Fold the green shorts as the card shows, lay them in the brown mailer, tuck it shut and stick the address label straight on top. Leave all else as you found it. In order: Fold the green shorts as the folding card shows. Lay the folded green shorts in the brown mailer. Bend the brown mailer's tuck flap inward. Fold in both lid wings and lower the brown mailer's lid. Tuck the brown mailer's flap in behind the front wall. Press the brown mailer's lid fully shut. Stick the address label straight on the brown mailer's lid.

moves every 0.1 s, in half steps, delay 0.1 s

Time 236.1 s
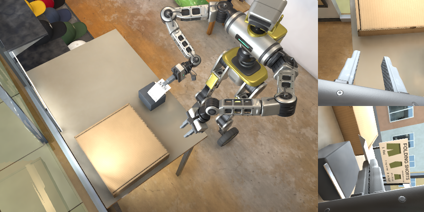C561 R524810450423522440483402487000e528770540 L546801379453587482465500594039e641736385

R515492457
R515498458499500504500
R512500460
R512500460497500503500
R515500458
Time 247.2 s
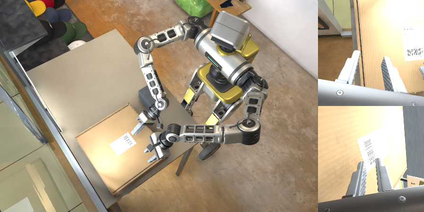C561 R485822385437562452451421463017e495755471 L503801348453587482464500593039e599736354

R503484516 L488504504
R502482518502498501503 L486506504
R502482520 L484506503
R501484522500500500503 L481508506499498502497
R500484523 L476510507499496504500
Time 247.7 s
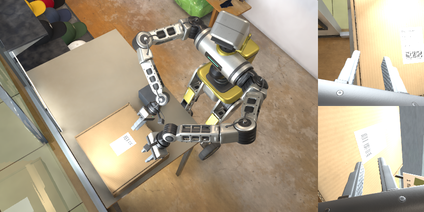C561 R486818390437561452453421461025e494751475 L500803349454587482464500593039e595737355

R500484525499502497505 L472512507499494504500
R500484525497504497500 L467514510496494505500
R501484528496506494504 L464516511495494507500
R500484530494508492500 L462518512497492508500
R498486531493508491505 L459518513497490508497
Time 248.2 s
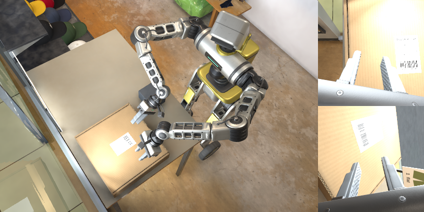C561 R486813397438562452450421464037e491748481 L492806351451584478460501592036e588739358

R496486535491510490500 L459520513495492507500
R497484537489512488505 L459520515495492507500
R497484539488512485500 L459520515497490508500
R494486540488512485505 L461522514497490508500
R493488544486514485500 L464520513495492507500
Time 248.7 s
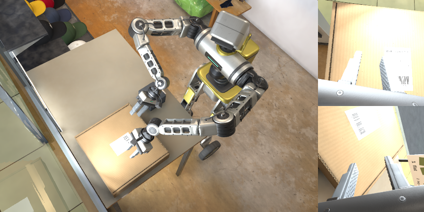C561 R486809406440564452438425477047e488746492 L481811355448580471452500588033e577743365

R494486547485516482504 L468520512496492505497
R494486549485516482500 L470518513498492506500
R491486550485518482505 L474518512498494506500
R490486552484518479500 L477518511497494503500
R490486554484518479505 L480518510497494503500
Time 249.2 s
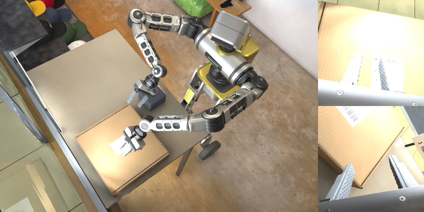C561 R484805419443567452425434497061e486747508 L472817358446576465446500584030e569749372

R488486557484518479500 L480518510499496504500
R490486560483518481505 L481518510499496504497
R489486562485518482500 L481518510
R486486563486516480504 L481518510497496501500
R486486563484516479500 L484518509
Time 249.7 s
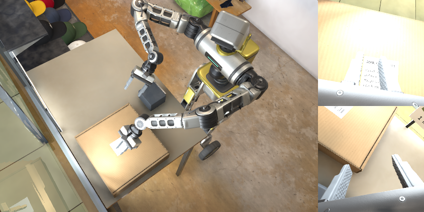C561 R481801435448569450415450519071e489750530 L467822361446574461442500582027e564754378

R487486561485516482503 L488518511499498502500
R490488554488514487500 L489514507499498502500
R490492545491510488500 L492512506499496502500
R492494533494508492500 L494508504
R494496523496506494500 L497506503
